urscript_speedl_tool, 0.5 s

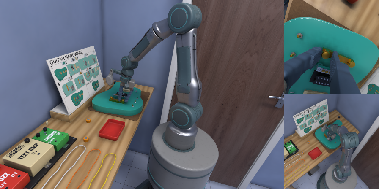R -91 504 859, -18 98 1, -98 -18 7, 26. Base. Camera 575, 4 47 88, 100 -9 0

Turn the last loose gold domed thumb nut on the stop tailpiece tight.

speedl(in_tool([-0.036, -0.012, -0.003, 0.00, 0.00, 0.00]), a=5)
rq_move(188)
set_base([0.000, 0.000, 0.000])
